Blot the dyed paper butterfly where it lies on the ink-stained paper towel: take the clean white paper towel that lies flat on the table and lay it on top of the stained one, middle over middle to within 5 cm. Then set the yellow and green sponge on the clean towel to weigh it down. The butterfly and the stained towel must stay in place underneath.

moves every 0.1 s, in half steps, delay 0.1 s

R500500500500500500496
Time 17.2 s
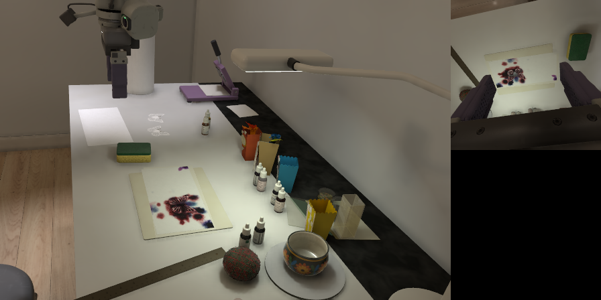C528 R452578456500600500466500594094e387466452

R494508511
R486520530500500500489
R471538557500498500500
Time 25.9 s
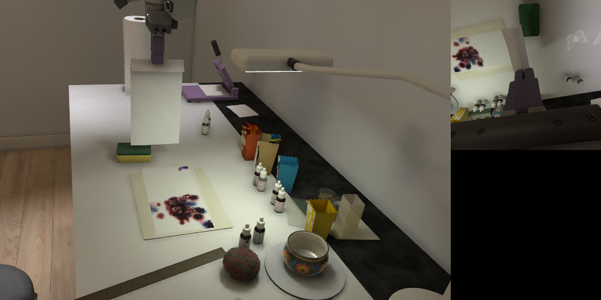C528 R466577503500600500468500595002e396478477

hold
hold
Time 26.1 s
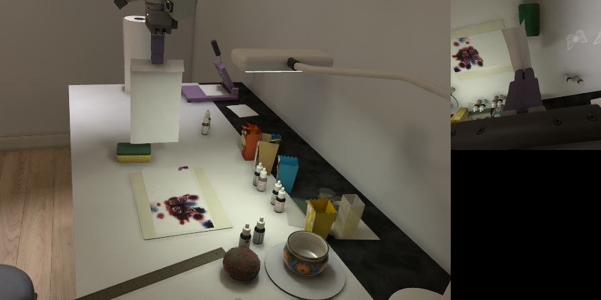C528 R466577503500600500468500595002e396478477

hold
hold
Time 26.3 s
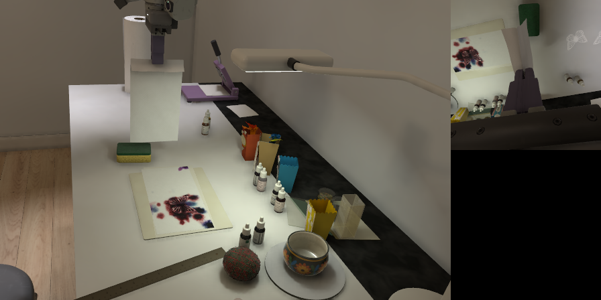C528 R466577503500600500468500595002e396478477

hold
hold
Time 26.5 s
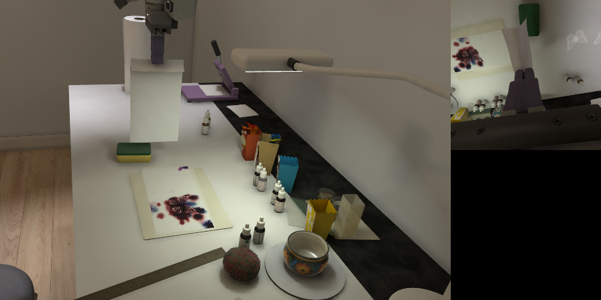C528 R466577503500600500468500595002e396478477

hold
hold
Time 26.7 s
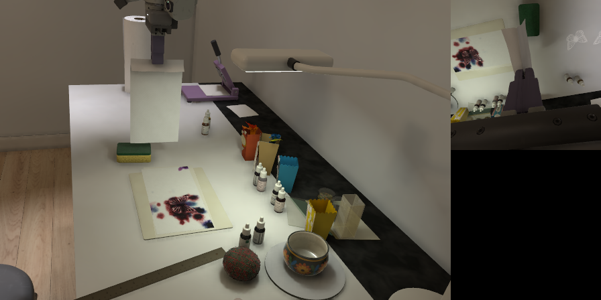C528 R466577503500600500468500595002e396478477

hold
hold
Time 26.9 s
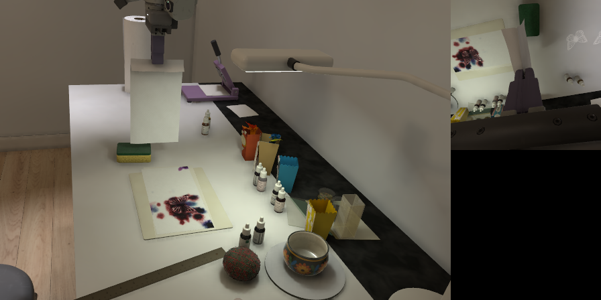C528 R466577503500600500468500595002e396478477

R500500497
R512504482
R528510463
R546522437
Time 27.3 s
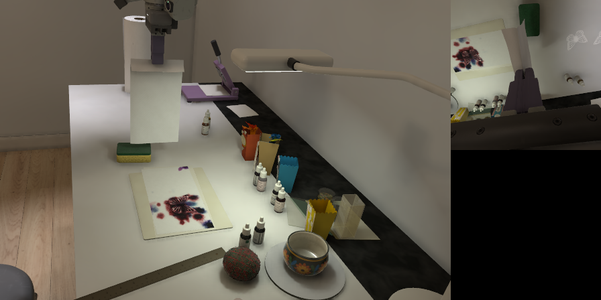C528 R467577502500600500468500595002e397479476

R555538421
R550556414
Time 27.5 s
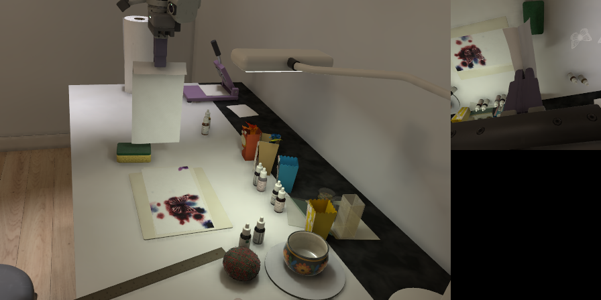C528 R470578497500600500468500595002e400481474

R541570415
R534570411
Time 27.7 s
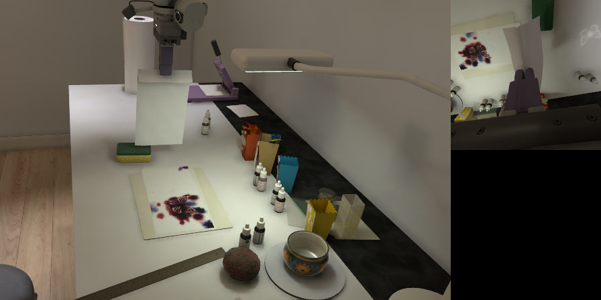C528 R475583491499600500468500595002e404484471

R533564406
R532560402
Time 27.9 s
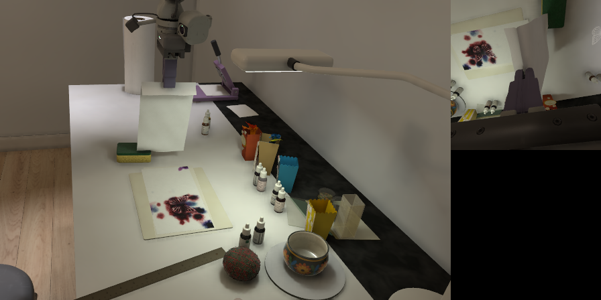C528 R477589484500600500468500595002e407487468

R532564402
R531570406
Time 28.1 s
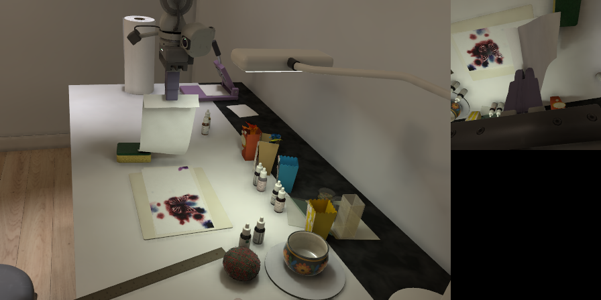C528 R480593476500600500468500595002e410490465

R530576410
R528580412
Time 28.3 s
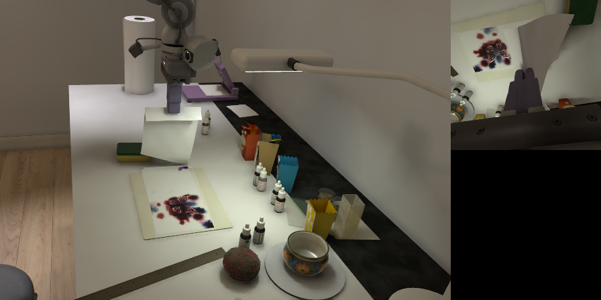C528 R482599469500600500468500595002e413494461

R526582415
R527584416
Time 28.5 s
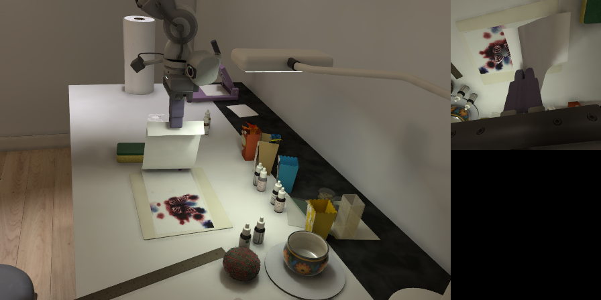C528 R485605462499600500468500595002e417499458

R526586418
R525588419
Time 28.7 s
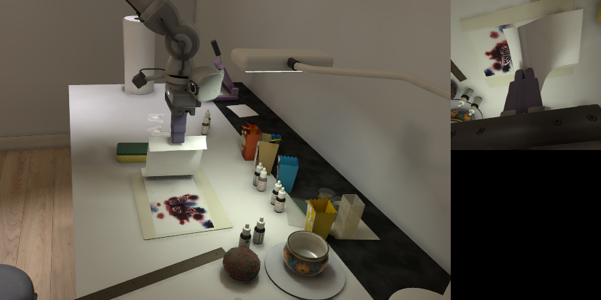C528 R487612456499600500468500595002e420504454

R525590422
R524592427
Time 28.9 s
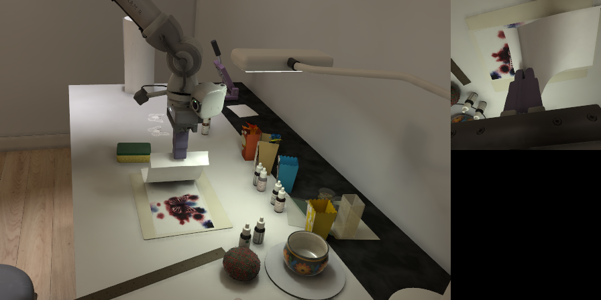C528 R489618450499600500468500595002e422510450

R522594432
R517592444
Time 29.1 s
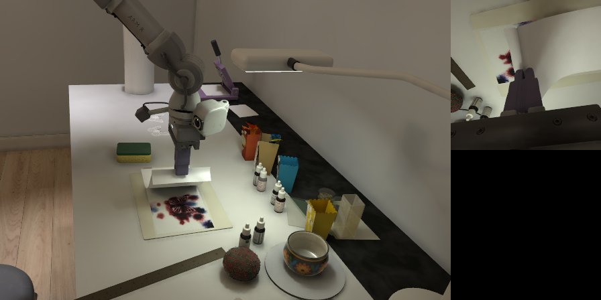C528 R491626444499600500468500595002e424517447

R513586456
R508576471
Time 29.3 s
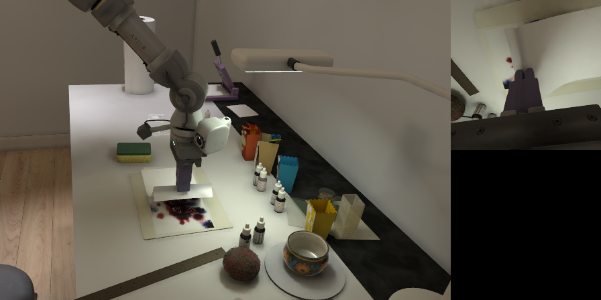C528 R492633439499600500468500595002e426524445

R507564479
R504552485
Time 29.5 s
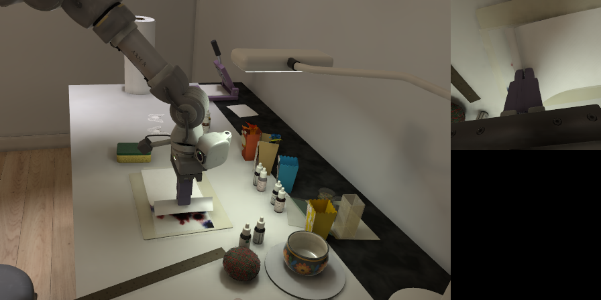C528 R493639437499600500468500595002e427529444

R503542490500500500524
R501528493
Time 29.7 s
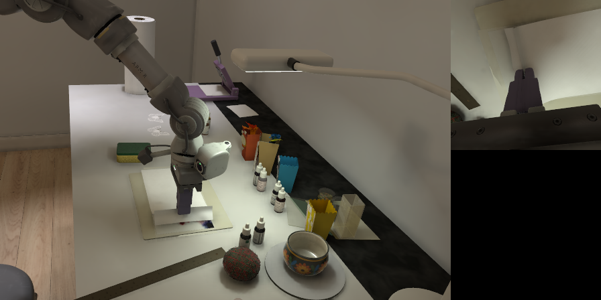C528 R493644436499600500468500595002e427533443

hold
hold
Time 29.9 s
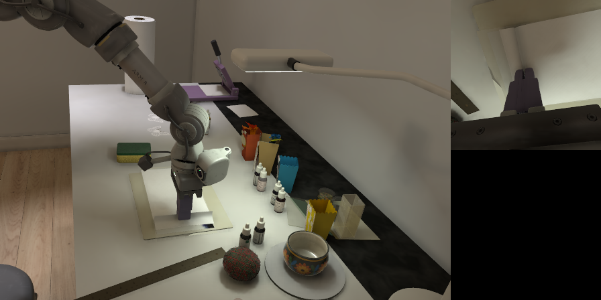C528 R493646435499600500468500595018e427535443

R500500500
hold
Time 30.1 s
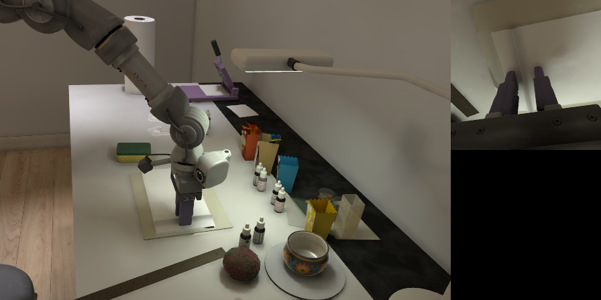C528 R493646435499600500468500595026e427535443

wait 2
R500474500
R499450504501502498504
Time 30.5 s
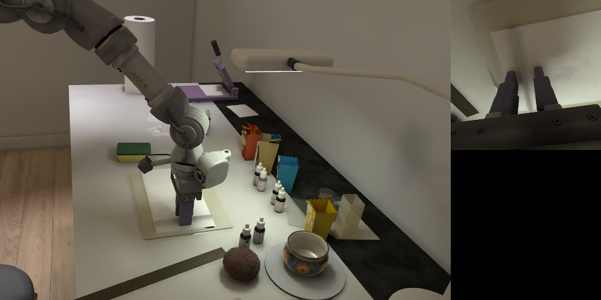C528 R493646435499600500468500595026e427535443

R487422523
R466412547500504500514
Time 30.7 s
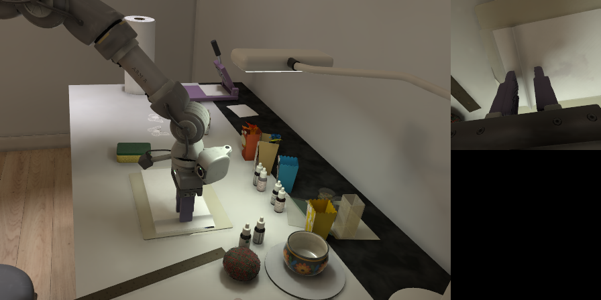C528 R493640436500600500469500595027e427529443

R445426579500506500500
R428450604499506502509
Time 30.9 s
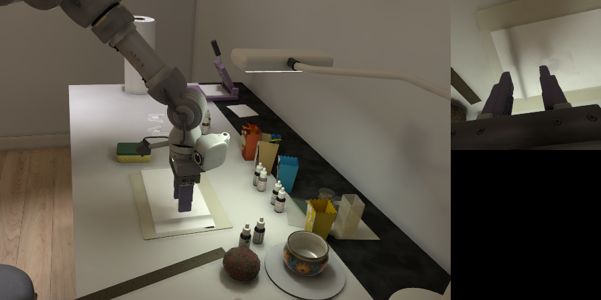C528 R490634441501600500470500595040e425520446

R418472619499506502500
R414482626499506502509
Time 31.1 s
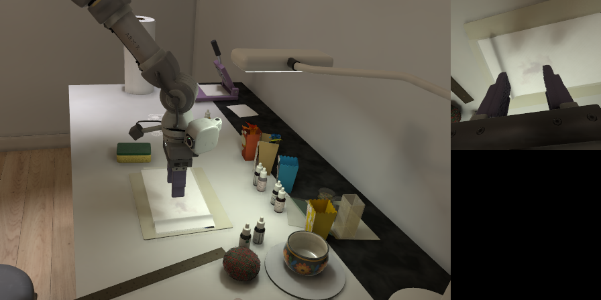C528 R484631449501600500472500596049e423513452

R412486629502506501500
R410486628502506501509
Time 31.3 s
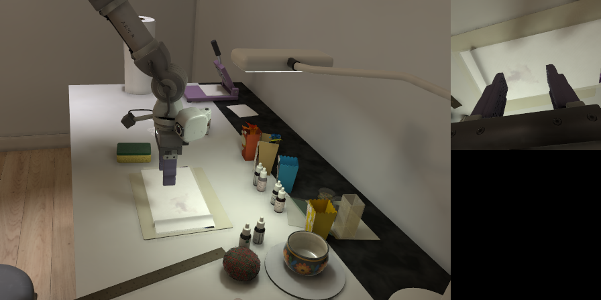C528 R476630462501600500474500596066e421508458

R412488627502506501500
R412488627499506502509
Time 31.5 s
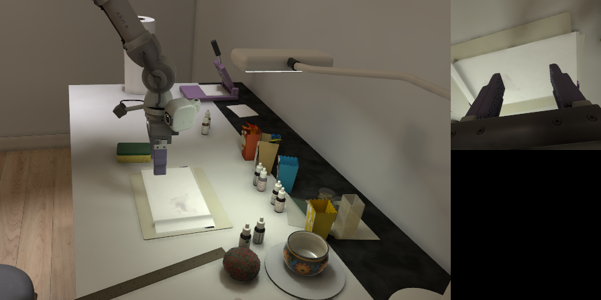C528 R471629469501600500475500597067e418503464

R413488628499506502500
R413486628499506502509
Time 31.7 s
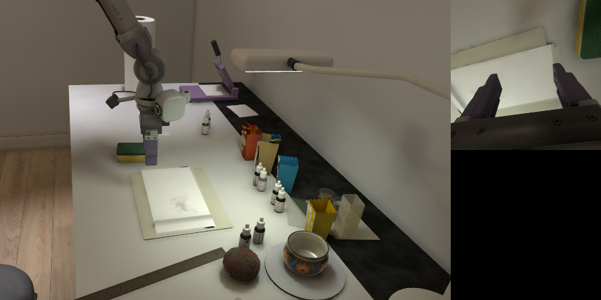C528 R464628479501600500477500597076e415500471

R414486624502506501500
R420488616502506501503
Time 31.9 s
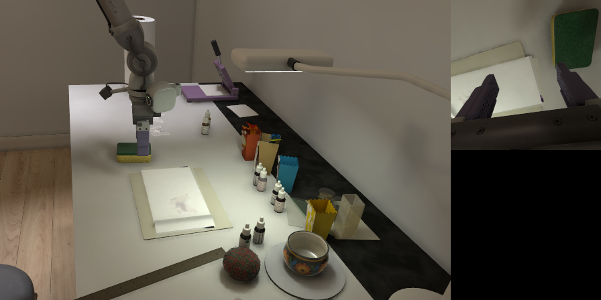C528 R457627489501600500478501598085e412498478

R434490596
R450492573
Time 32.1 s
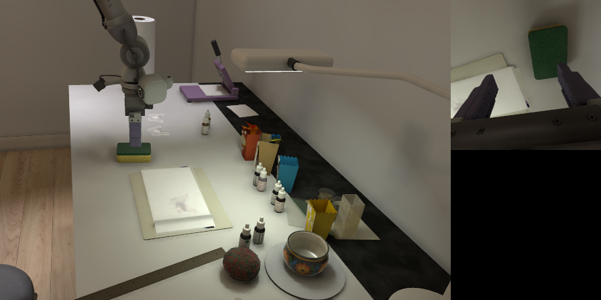C528 R451626497500600500480500598088e408496484

R469496544
hold
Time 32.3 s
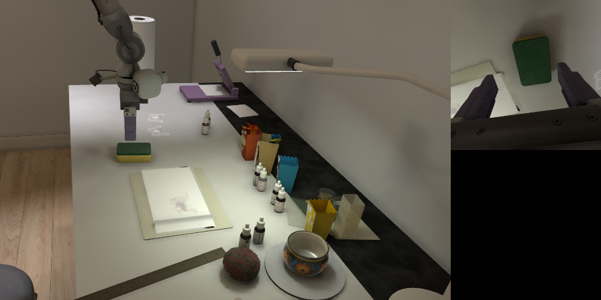C528 R448626502500600500480500598088e406495487

hold
hold
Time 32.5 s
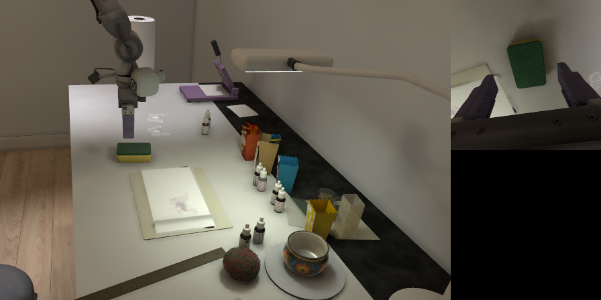C528 R448626503500600500480500598088e406495488

hold
R506516502
R510536503
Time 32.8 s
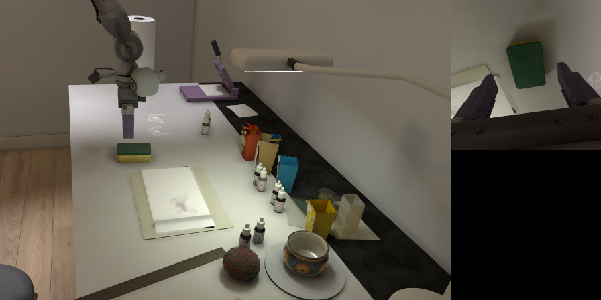C528 R447626503500600500480500598088e406495488

R515560504
R517572504
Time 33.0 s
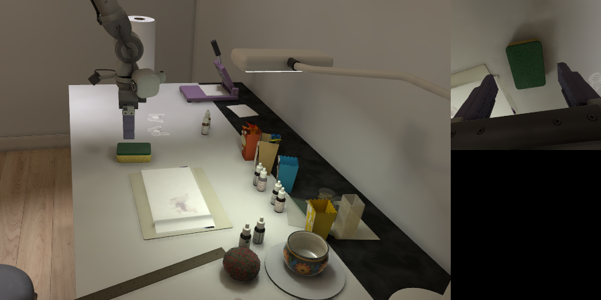C528 R448629503500600500480500598088e408499488

R513574503
R509572502
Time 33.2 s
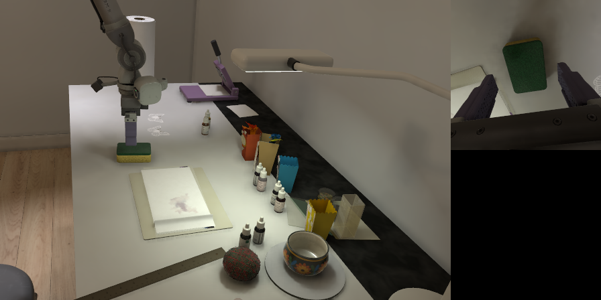C528 R450634504500600500480500598088e410504489

R504562501
R500552500
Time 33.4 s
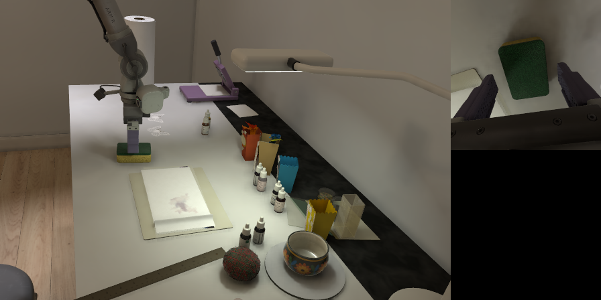C528 R450640504500600500480500598088e412508490

R500534500
hold
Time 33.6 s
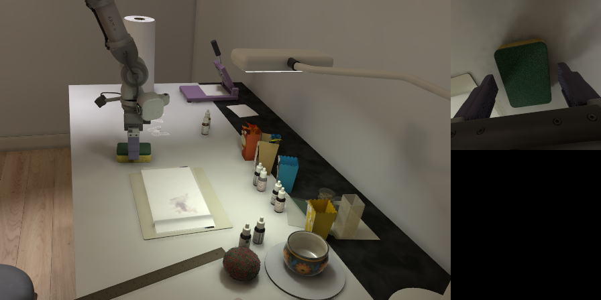C528 R450644504500600500480500598088e413511490

hold
R499500502500500500463
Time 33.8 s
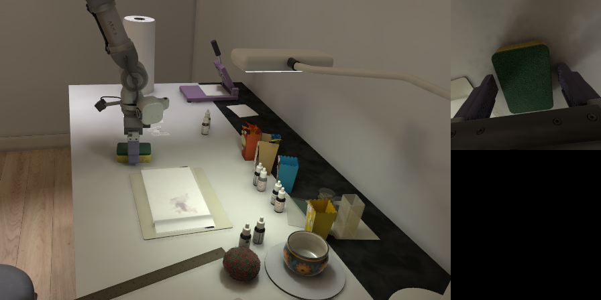C528 R451646504500600500480500598088e414512490

hold
hold
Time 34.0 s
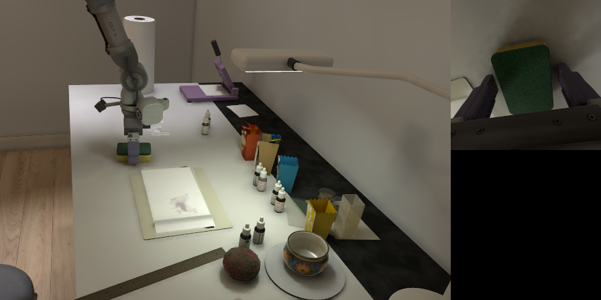C528 R450646504500600500480500598088e414512490

hold
hold
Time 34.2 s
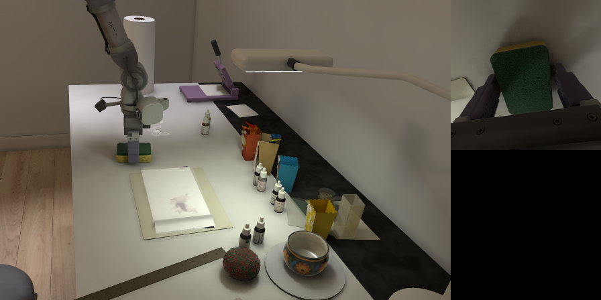C528 R450646504500600500480500598058e414512490

hold
R500498500
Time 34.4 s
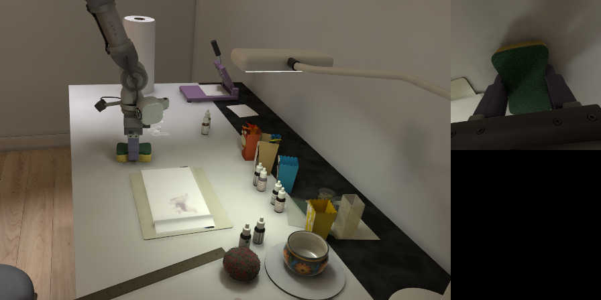C528 R450646504500600500480500598053e414512490

R501480498
R501460496
R512438482
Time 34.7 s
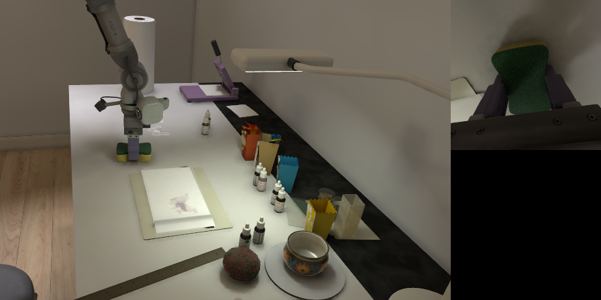C528 R451644504500600500480500598053e413510490

R523430469
R530442460
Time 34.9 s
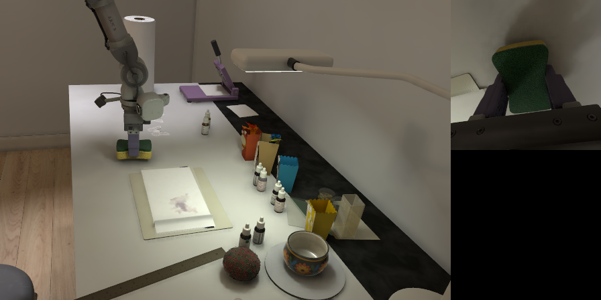C528 R451640503500600500480500598053e412506488

R530460460
R521480471
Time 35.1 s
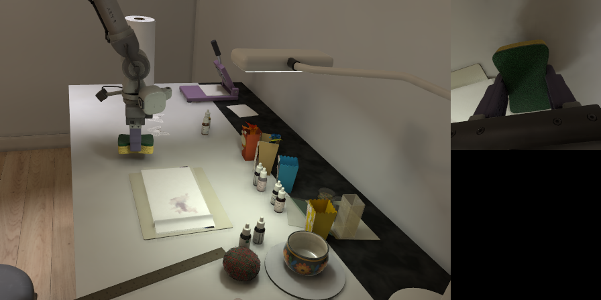C528 R454635500500600500480500598053e412503485

hold
hold
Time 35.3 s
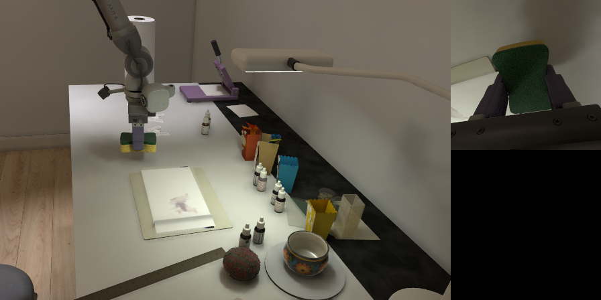C528 R456633497500600500480500598053e413503484

hold
hold
